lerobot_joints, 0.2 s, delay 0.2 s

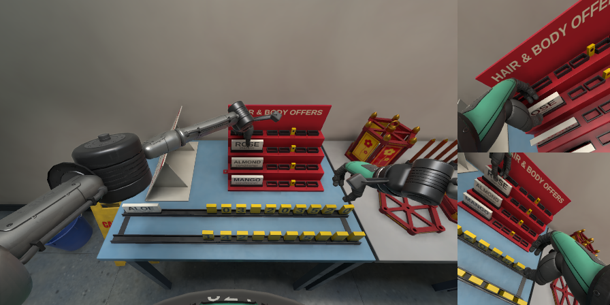R joints 45 94 -72 130 39 -42 61, 377 -329 207, 1 0 -100, 100 0 1, 35, tips 15 22 124, 23 72 125, 6 72 125, -10 40 66, -21 39 60. L joints 68 -1 -83 47 39 -52 61, 625 -74 177, 2 -11 -99, -100 3 -3, 32, tips 15 -25 124, 24 -72 126, 6 -72 126, -10 -40 66, -22 -39 60. Torso joints 428. Base. Head 0 46. Camera 80 0 669, 70 0 -72, 0 -100 0
{"right_j1.pos": 45.0, "right_j2.pos": 93.8, "right_j3.pos": -72.3, "right_j4.pos": 129.8, "right_j5.pos": 38.5, "right_j6.pos": -42.3, "right_j7.pos": 60.8, "right_grip.pos": 37, "right_thumb_x.pos": 14.9, "right_thumb_y.pos": 22.0, "right_thumb_z.pos": 124.4, "right_index_x.pos": 23.5, "right_index_y.pos": 72.0, "right_index_z.pos": 125.3, "right_middle_x.pos": 6.1, "right_middle_y.pos": 72.4, "right_middle_z.pos": 125.4, "right_ring_x.pos": -10.1, "right_ring_y.pos": 39.7, "right_ring_z.pos": 65.8, "right_little_x.pos": -21.3, "right_little_y.pos": 38.9, "right_little_z.pos": 59.6, "left_j1.pos": 68.4, "left_j2.pos": -0.9, "left_j3.pos": -82.6, "left_j4.pos": 47.0, "left_j5.pos": 39.2, "left_j6.pos": -52.3, "left_j7.pos": 61.3, "left_grip.pos": 33, "left_thumb_x.pos": 15.5, "left_thumb_y.pos": -24.7, "left_thumb_z.pos": 124.3, "left_index_x.pos": 24.0, "left_index_y.pos": -71.5, "left_index_z.pos": 126.0, "left_middle_x.pos": 6.0, "left_middle_y.pos": -71.8, "left_middle_z.pos": 125.8, "left_ring_x.pos": -9.8, "left_ring_y.pos": -40.2, "left_ring_z.pos": 66.0, "left_little_x.pos": -21.6, "left_little_y.pos": -38.9, "left_little_z.pos": 59.7, "t1.pos": 428.1, "forward.pos": 0.0, "left.pos": 0.0, "turn_left.pos": 0.0, "pan.pos": 0.0, "tilt.pos": 45.8}

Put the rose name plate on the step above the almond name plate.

{"right_j1.pos": 45.0, "right_j2.pos": 93.9, "right_j3.pos": -72.3, "right_j4.pos": 129.9, "right_j5.pos": 38.5, "right_j6.pos": -42.3, "right_j7.pos": 60.8, "right_grip.pos": 37, "right_thumb_x.pos": 14.9, "right_thumb_y.pos": 21.9, "right_thumb_z.pos": 124.4, "right_index_x.pos": 23.5, "right_index_y.pos": 72.0, "right_index_z.pos": 125.3, "right_middle_x.pos": 6.9, "right_middle_y.pos": 72.3, "right_middle_z.pos": 125.4, "right_ring_x.pos": -10.2, "right_ring_y.pos": 39.8, "right_ring_z.pos": 65.5, "right_little_x.pos": -21.1, "right_little_y.pos": 38.5, "right_little_z.pos": 60.1, "left_j1.pos": 70.2, "left_j2.pos": 1.4, "left_j3.pos": -81.6, "left_j4.pos": 51.9, "left_j5.pos": 40.2, "left_j6.pos": -55.9, "left_j7.pos": 61.4, "left_grip.pos": 35, "left_thumb_x.pos": 14.6, "left_thumb_y.pos": -24.7, "left_thumb_z.pos": 124.3, "left_index_x.pos": 24.1, "left_index_y.pos": -68.5, "left_index_z.pos": 124.9, "left_middle_x.pos": 6.4, "left_middle_y.pos": -73.0, "left_middle_z.pos": 126.0, "left_ring_x.pos": -9.9, "left_ring_y.pos": -40.9, "left_ring_z.pos": 65.3, "left_little_x.pos": -21.4, "left_little_y.pos": -39.0, "left_little_z.pos": 59.9, "t1.pos": 427.8, "forward.pos": 0.5, "left.pos": 0.0, "turn_left.pos": 0.0, "pan.pos": 0.0, "tilt.pos": 45.8}
